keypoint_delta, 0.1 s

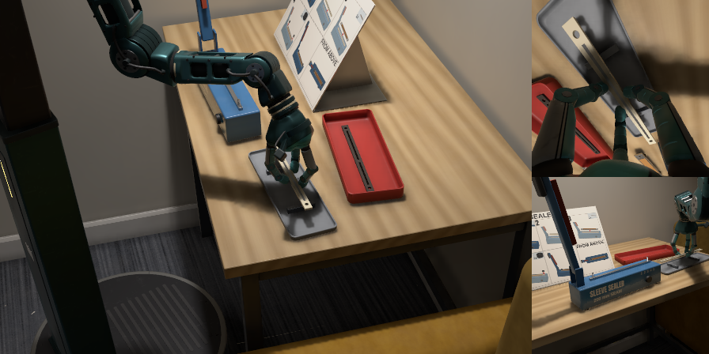R 5 1007 1295, 0 100 0, -74 0 68, 31, tips 0 -29 153, 12 7 153, -25 15 153. Base. Camera 1056, -3 61 79, 100 5 0

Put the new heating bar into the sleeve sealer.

R484472536488501510510501490t500501500i487493493m502499499 B500500500
